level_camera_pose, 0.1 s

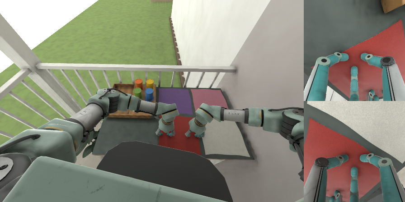R 253 692 287, 0 100 0, -4 0 -100, 33, tips 0 -26 145, 21 12 144, -21 12 144. L 81 692 296, 0 100 0, 5 0 100, 35, tips 0 27 145, 22 -13 144, -21 -12 144. Base. Head 12 52. Camera 706, 0 79 62, 100 0 0
R563673322500600500496500400033t500500500i500500500m500500500 L520673324500600500505500600035t500500500i500500500m500500500 B500500500 E500500

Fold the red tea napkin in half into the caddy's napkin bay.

R563673322500600500495500400000t500522490i473485485m526485485 L521673324500600500505500600000t500477490i473516484m528516484 E501500
